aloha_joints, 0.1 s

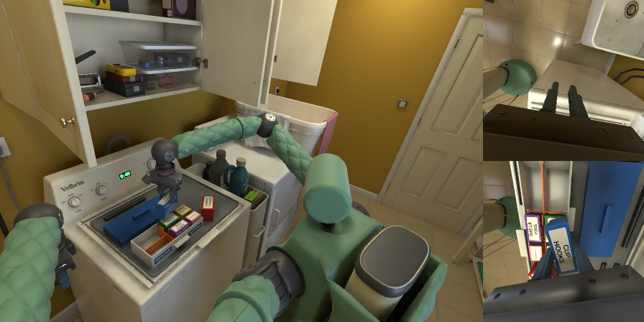R joints 116 1 -92 96 -65 86 -29, 572 288 167, 0 0 -100, 85 53 0, 37. L joints 40 124 -36 123 116 -84 -64, 415 657 148, 0 0 -100, 96 28 0, 20. Torso joints 544. Base. Camera -169 602 785, 64 -60 -48, -64 -77 10
[0.696, 2.163, -0.625, 2.142, 2.020, -1.461, -1.110, 0.19, 2.021, 0.024, -1.607, 1.672, -1.129, 1.503, -0.508, 0.34, 0.544, 0.000, 0.000, 0.000]

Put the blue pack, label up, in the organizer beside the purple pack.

[0.696, 2.163, -0.625, 2.142, 2.021, -1.461, -1.110, 0.19, 2.049, -0.042, -1.598, 1.679, -1.102, 1.477, -0.327, 0.31, 0.544, 0.000, 0.000, 0.000]
